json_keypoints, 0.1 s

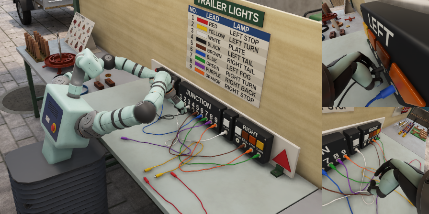R 551 -309 990, 33 30 -89, 17 -95 -26, 7, tips 14 26 90, 15 53 91, 6 37 62. L 737 109 851, 55 -22 -81, 0 -97 26, 2, tips 16 -28 90, 15 -48 91, 5 -38 53. Base. Camera -385 -1573 1918, 47 73 -50, 84 -54 0
{"right": {"points": [511.5, -346.0, 1097.7, 548.6, -296.8, 993.9, 553.2, -322.1, 986.9], "thumb": [14.1, 25.6, 90.4], "index": [14.9, 53.0, 91.4], "middle": [5.6, 36.7, 61.7]}, "left": {"points": [671.9, 134.6, 947.8, 737.3, 98.2, 853.5, 737.3, 119.3, 847.8], "thumb": [15.5, -28.4, 90.0], "index": [15.5, -47.6, 91.0], "middle": [5.4, -38.0, 52.6]}, "base": [0.0, 0.0, 0.000]}

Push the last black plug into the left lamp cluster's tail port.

{"right": {"points": [508.4, -345.6, 1097.2, 546.1, -294.3, 994.2, 551.0, -325.4, 985.7], "thumb": [14.1, 19.6, 90.9], "index": [13.9, 59.5, 91.4], "middle": [5.6, 36.8, 61.9]}, "left": {"points": [672.2, 135.1, 948.0, 737.8, 99.5, 853.4, 737.7, 118.8, 848.2], "thumb": [17.5, -37.9, 86.0], "index": [17.5, -38.6, 86.0], "middle": [5.4, -38.0, 52.7]}, "base": [-0.2, 0.0, 0.000]}
